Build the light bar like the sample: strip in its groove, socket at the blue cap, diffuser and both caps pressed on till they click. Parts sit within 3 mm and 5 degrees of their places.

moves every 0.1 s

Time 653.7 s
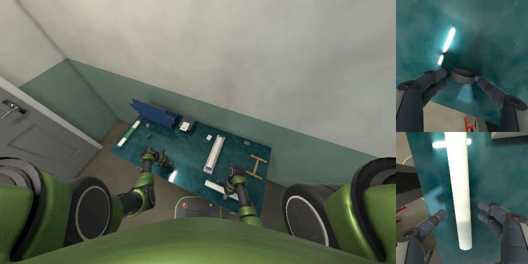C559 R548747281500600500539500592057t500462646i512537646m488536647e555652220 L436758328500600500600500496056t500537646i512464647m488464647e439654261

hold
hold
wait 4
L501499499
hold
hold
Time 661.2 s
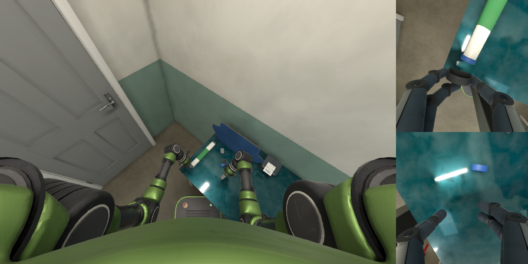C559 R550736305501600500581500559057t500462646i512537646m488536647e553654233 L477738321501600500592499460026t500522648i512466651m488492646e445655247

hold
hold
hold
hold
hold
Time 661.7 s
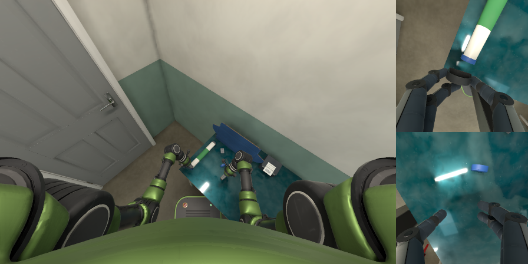C559 R550736305500600500581500559057t500462646i512537646m488536647e553654233 L477738321501600500592499460026t500522648i512466651m488492646e444655248

hold
R500503509500504500500
R501507521500509500500
R503514540500517500500
R504518554500523500500
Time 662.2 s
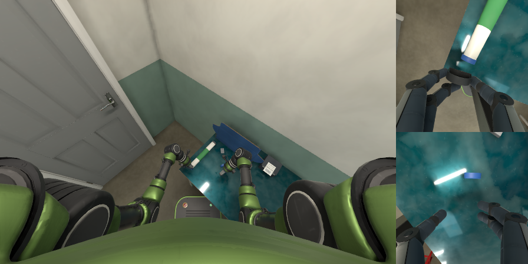C559 R551739314501600499588500548057t500462646i512537646m488536647e554655240 L477738321501600500592499460026t500522648i512466651m488492646e445655248

R503517552501523501500
R502513540501518501500
R501507522501510500500
hold
R500500501
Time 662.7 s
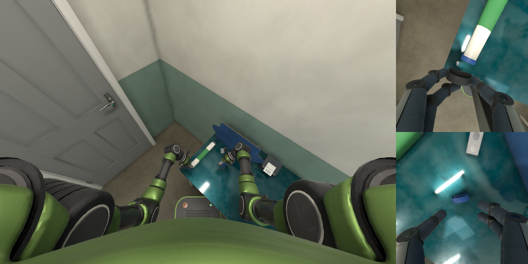C559 R551744327500600500596500529057t500462646i512537646m488536647e556655253 L477738320501600500592499460026t500522648i512466651m488492646e444655247

hold
hold
hold
hold
R499505500500502500500
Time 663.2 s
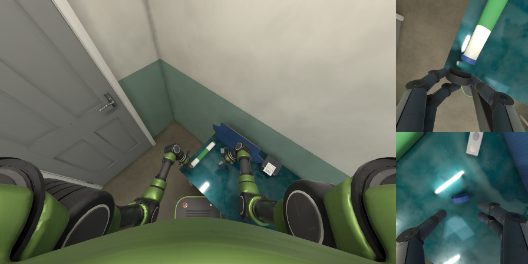C559 R551744327500600500596500529057t500462646i512537646m488536647e556655253 L477738321501600500592499460026t500522648i512466651m488492646e444655247

R498512500500504500500
R497524500500506500500
R497533500500507500500
R498533499
R499527500
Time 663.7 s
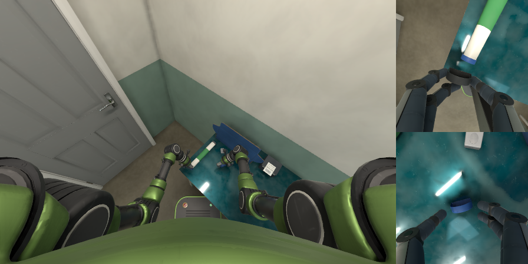C559 R550754327500600500598500522057t500462646i512537646m488536647e556654258 L477738321501600500592499460026t500522648i512466651m488492646e445655247

R500518499
R500510499
R500505498
hold
hold
hold
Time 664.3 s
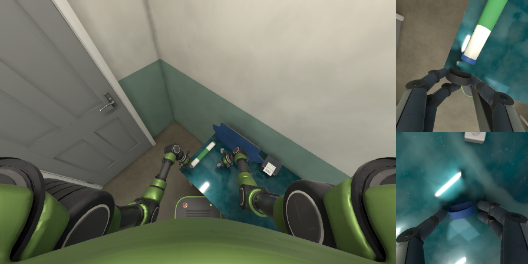C559 R550759327500600500598500522057t500462646i512537646m488536647e557654261 L477738321501600500592499460026t500522648i512466651m488492646e445655247

Rt500510500i500491500m500492500
Rt500509502i500494502m500494502
Rt500510501i500494502m500494502
Rt500511501i500494502m500494502
Rt500512499i500493501m500493501
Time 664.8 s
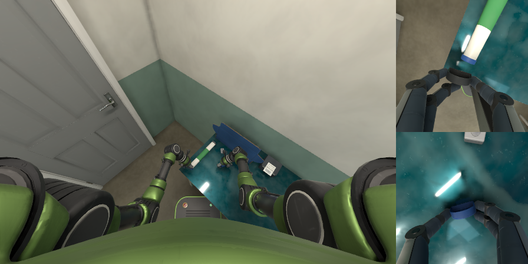C559 R550759327500600500598500522039t500474647i512531649m488529649e557654261 L477738321501600500592499460026t500522648i512466651m488492646e445655247

Rt500512499i500493501m500493501
Rt500513498i500492501m500493501
Ri500491500m500491499
Rm500489498
Ri500489499m500489498
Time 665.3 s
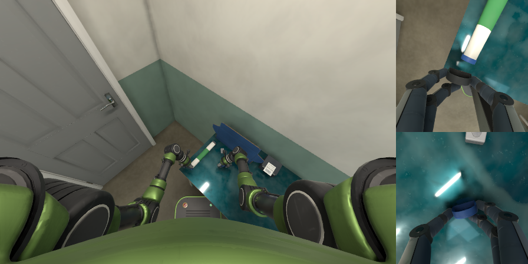C559 R550759327500600500598500522030t500477648i512533650m488516648e557654261 L477738321501600500592499460026t500522648i512466651m488492646e445655248

Rt500510498i500488499m500490498
hold
hold
hold
R501496499 L506500496500503500500
R501489499 L510500494500506501500
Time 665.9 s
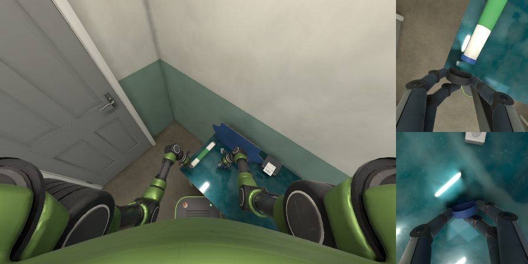C559 R550759327501600500598499522026t500477648i512533651m488509647e557654261 L477738321501600500592499460026t500522648i512466651m488492646e445655248

R501477499 L510500494
R502465500500498501500
R511454502500487500500 L501500498500501500500
R520448504500477500500
R523453505500474500500
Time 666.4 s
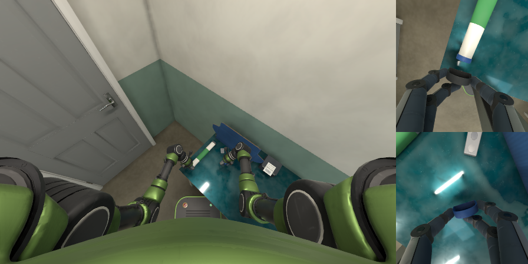C559 R553744328500600500594500534025t500478648i512534651m488508647e556654256 L480738319500600500589500455026t500522648i512466651m488492646e445655248

R519465505500478500500
R512480503500486500500
L500499499
hold
hold
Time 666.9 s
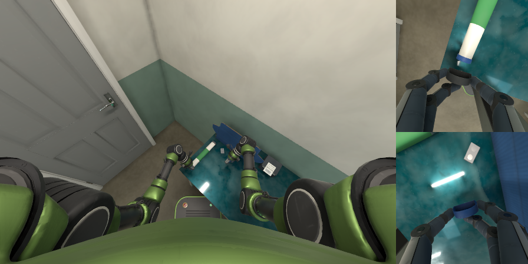C559 R559735329500600501585500552025t500479648i512534651m488508647e557654257 L480738319500600500589500455026t500522648i512466651m488492646e445655247

hold
hold
R500499499 B500499498
B498495492
R500499499 B496490482
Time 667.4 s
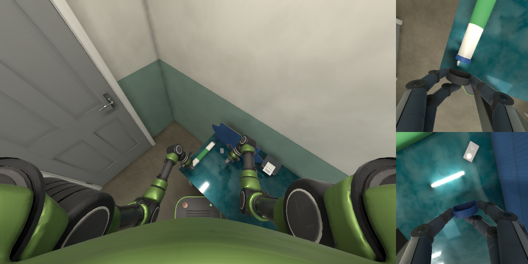C559 R559734329500600500585500552025t500479648i512534651m488508647e558654257 L480738319500600500589500455026t500522648i512466651m488492646e446655247

B494485473
B492480464
B489475456
B487471448
B485467442
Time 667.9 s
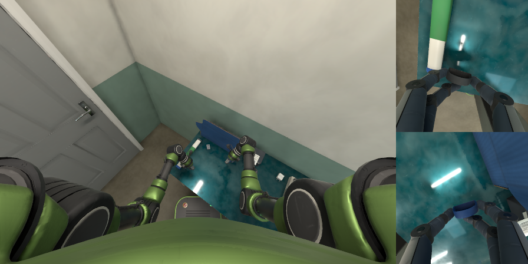C559 R559734329500600500585500552025t500479648i512534651m488508647e557654256 L480738319500600500589500455026t500522648i512466651m488492646e445655247

B484464436
B483461430
B481459425
B480458423
B480457421
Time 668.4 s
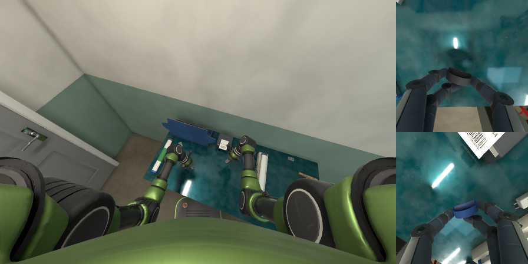C559 R559734329500600500585500552025t500479648i512534651m488508647e557654256 L480738318500600500589500455026t500522648i512466651m488492646e445655246

B479456419
B479455419
B480456421
B481458423
B481460426
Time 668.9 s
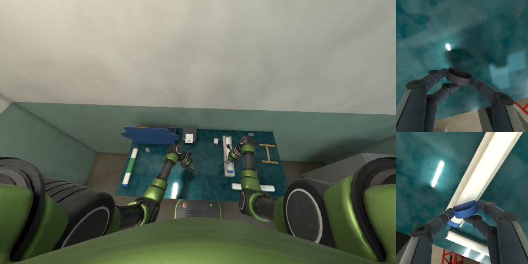C559 R558734329499600500585500552025t500479648i512534651m488508647e556654257 L480738319500600500589500455026t500522648i512466651m488492646e444655247

B482462431
R498499499500500499500 B484464436
B486468442
B488472449
B490476457
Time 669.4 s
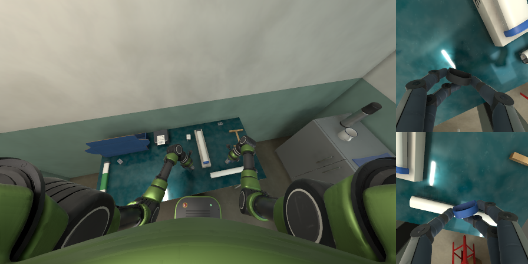C559 R558735330500600500585500552025t500479648i512534651m488508647e558654256 L479738319500600500589500455026t500522648i512466651m488492646e445655248

B492481465
B494486474
B496491483
B498495493
hold
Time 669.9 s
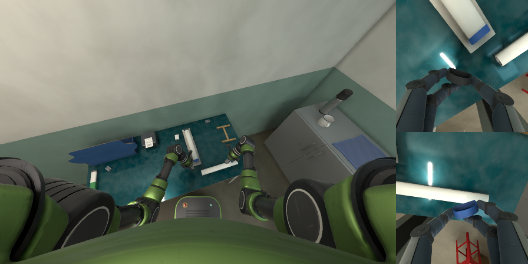C559 R558735330500600500585500552025t500479648i512534651m488508647e556654258 L479738319500600500589500455026t500522648i512466651m488492646e444655248

hold
hold
hold
hold
R508503499501494499500 L506498493501504501500
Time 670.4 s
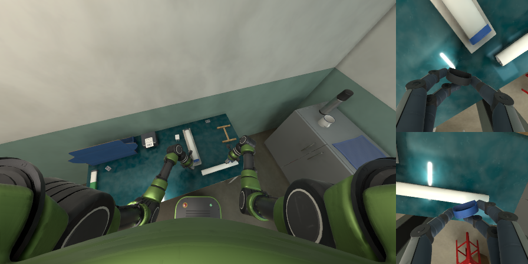C559 R559734329500600500585500552025t500479648i512534651m488508647e557654257 L480738319500600500589500455026t500522648i512466651m488492646e445655247

R516508501503487498500 L512498487502509501500
R527515502504474496500 L524498476503519502500
R536518503506463496500 L536499468503528503500
R539517502505453496500 L545505467502533502500
R538514500503449498500 L548511471501534500500
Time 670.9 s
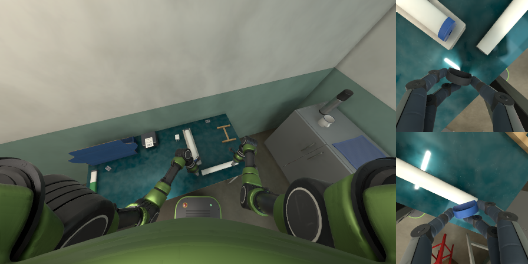C559 R570741331503600508558492581025t500479648i512534651m488508647e559653262 L491738310497600504572505431026t500522648i512466651m488492646e445655246

R534509499501448499500 L540514481499528499500
R529505498499451500500 L529512490498520498500
R522501498497461500500 L516507496
R514499498497472500500 L507503498499504498500
R507498499498484500500
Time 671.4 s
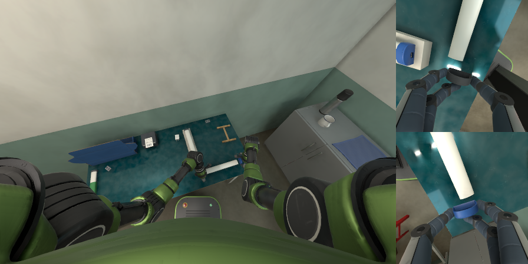C559 R581743330498600507500493600025t500479648i512534651m488508647e561652268 L503743305499600503550503414026t500522648i512466651m488492646e449655252

R502499498
hold
hold
hold
hold
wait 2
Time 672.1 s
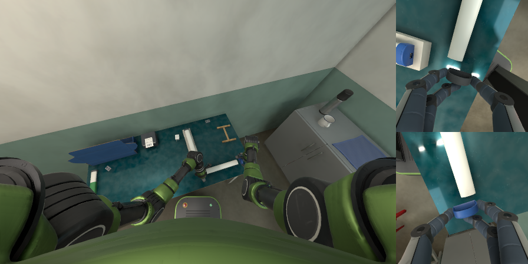C559 R583743330497600506490494599025t500479648i512534651m488508647e561652268 L503743305500600503550503414026t500522648i512466651m488492646e449655252

L499499499
R499499499 L498499499
hold
R499499499
L499500499
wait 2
R500502501 L499503501
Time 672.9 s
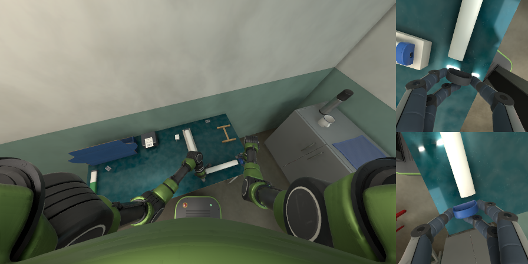C559 R583743330497600506490494599025t500479648i512534651m488508647e561652268 L503743305500600503550503414026t500522648i512466651m488492646e449655252

R500506504 L498507504
R501513509 L497513510501501500500
R502520513501501499500 L497520513
R502526511 L497526511501501501500
R500529506 L499529507
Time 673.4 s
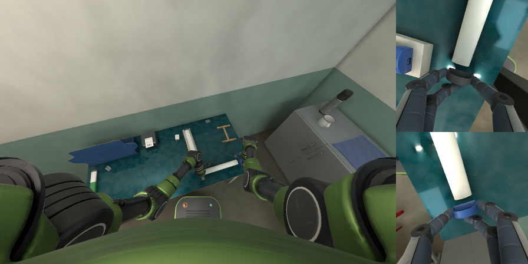C559 R584751335498600506491494599025t500479648i512534651m488508647e563649276 L502751309500600504549503413026t500522648i512466651m488492646e452654257

R497525501 L502526504
R495519498 L504520502
R493511497 L505512501
R492507496 L506507500
R492503497 L506504500
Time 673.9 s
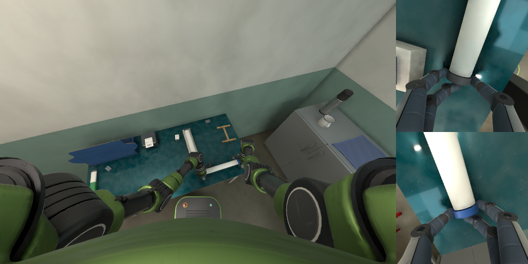C559 R581758334498600507491493599025t500479648i512534651m488508647e564646283 L504758310499600504549504413026t500522648i512466651m488492646e456652264

R492501497 L507502501
R492500497 L507500502
R492500496 L507500502
R494499497 L506499501
R495499497 L504499501
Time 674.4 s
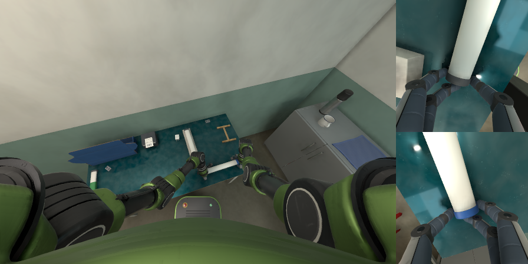C559 R579759334498600507491493599025t500479648i512535651m488508647e563647282 L506759311499600504549504413025t500521648i512466651m488492646e459651266

hold
hold
hold
R496500497 L504498502
R495500497 L505498502
R492500496 L507498503
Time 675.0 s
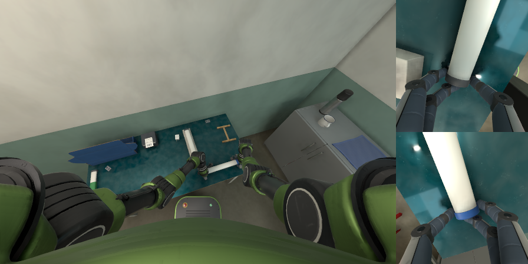C559 R578759334498600507492493599025t500479648i512535651m488508647e563647282 L507759311499600504549504413025t500521648i512465651m488492646e459651267

R490500495 L508498503
R489500494 L510498503
R489500494m500498499 L511498504m500501501
R488500493 L511498505m500503501
Rm500498499 L511498505m500502500
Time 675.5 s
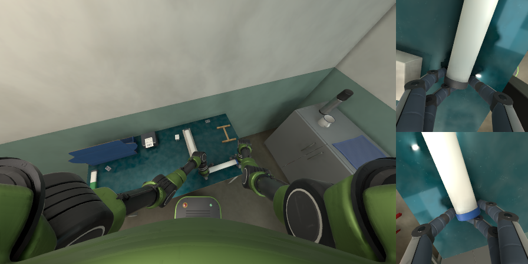C559 R577758334500600508492492599026t500481648i512537652m488511647e562648280 L508759311497600503550504413025t500520648i512464651m488490647e460650268

hold
R489502492
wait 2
R493502493 L507498505
R496502494 L504498504
R499501495 L501498503
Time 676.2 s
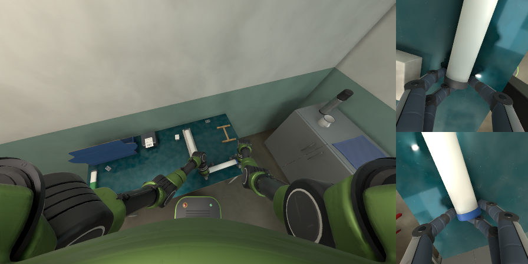C559 R577758334499600508493492599026t500482648i512537652m488512647e562648280 L508759311498600503550504414025t500519648i512464651m488490647e460651268

R501501497499498502500 L499498502
L499498502
Ri500486499m500498499 Lm500501500
R499499498i500488500 Li500515498
Rt500507498i500489500m500499500
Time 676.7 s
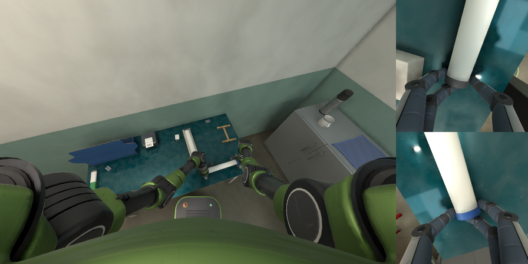C559 R578759333498600507492493599025t500481648i512537652m488510647e562647281 L508759311499600504549504413025t500520648i512465651m488491647e460651267

Ri500490500
hold
L499499499
R501500499 L498499499
L497499499
hold
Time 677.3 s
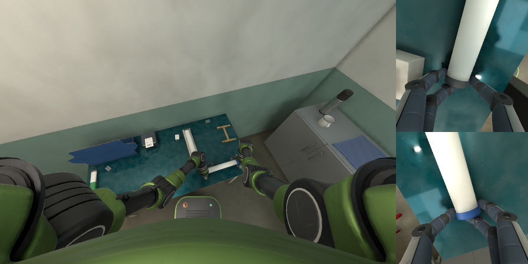C559 R578759333497600507491493599025t500481648i512537652m488511647e563647281 L508758312499600504549504413025t500520648i512465651m488491647e459651267

hold
Ri500490500
hold
Lm500501500
Rt500505498i500493500 Lt500494499i500511499
Rt500502500i500498500m500499500 Lt500498500i500504500
Rt500499500i500501500m500501500 Lt500501500i500499500m500499500
Rt500497500i500502499m500502500 Lt500502500i500498500m500497500
Rt500496500i500503499m500504500 Lt500503499i500496499m500496500
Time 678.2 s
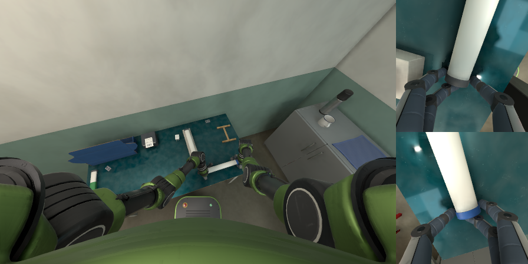C559 R578759333497600507491493599029t500480648i512540652m488511647e563647281 L507758311499600504549504413029t500523648i512463651m488490647e459651267

R500499499t500495500i500504499m500505500 Lt500504499i500496499m500495500
Rt500490499i500500497m500514500 Lt500508498i500496497m500483500
R500499499t500482497i500501495m500520499 Lt500514498i500493497m500476500
Rt500478497i500506495m500526499 Lt500517498i500490496m500474499
Rt500485498i500505497m500520499 Li500495498m500482499
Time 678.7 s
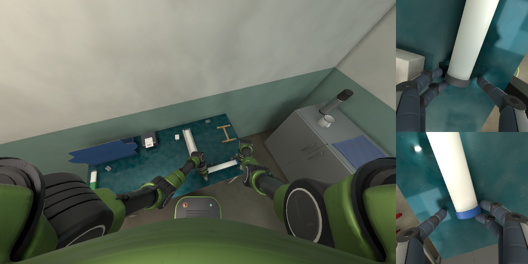C559 R578759333497600507491493599062t500459645i512543647m488534647e563647281 L507758311499600504549504413061t500539646i512454647m488465647e459651267

Rt500493500i500503499 Li500501499
Ri500499500 Lt500502500i500505500m500496500
hold
R500498499 L499498499
R501495500 L498495498
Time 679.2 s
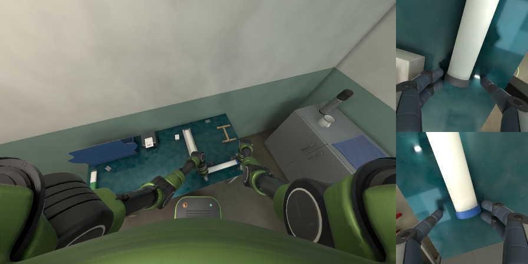C559 R578758333497600507491493599070t500456646i512544647m488542646e563647281 L507758311499600504549504413067t500543646i512458647m488459647e459651267

R503487500 L496487498
R505476501 L493477497
R507461501 L491462497
R508449501 L490450496
R509443502 L489443496
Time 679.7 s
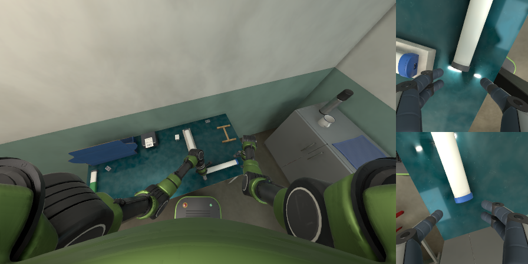C559 R581744334497600507491493599070t500456646i512544647m488542646e562650273 L504744311500600504549504413067t500543646i512458647m488459647e453654258

R508444502 L490444496
R507457502 L491454497
R504475501 L494468498
R502490501500500500500 L496482498
hold
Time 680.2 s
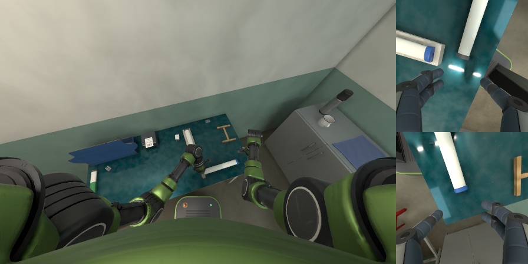C559 R584731335497600507491493599070t500456646i512544647m488542646e561652268 L501729310500600504549504413067t500543646i512458647m488459647e448655251

hold
hold
hold
hold
hold
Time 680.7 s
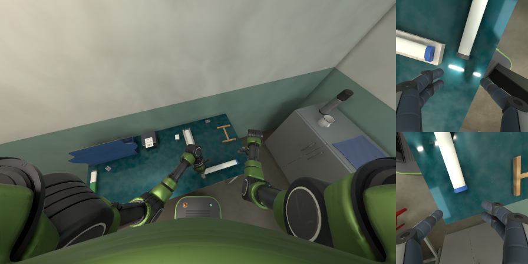C559 R584731335497600507491493599070t500456646i512544647m488542646e561652269 L501728310499600504549504413067t500543646i512458647m488459647e448655251

hold
hold
hold
hold
hold
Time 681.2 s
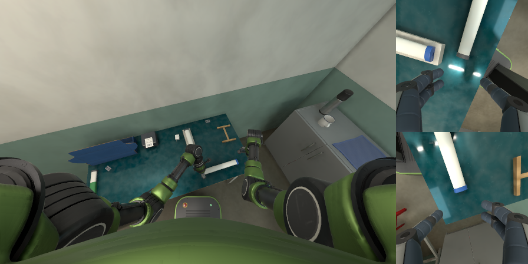C559 R584731335497600507491493599070t500456646i512544647m488542646e561652268 L501728310499600504549504413067t500543646i512458647m488459647e448655251

done
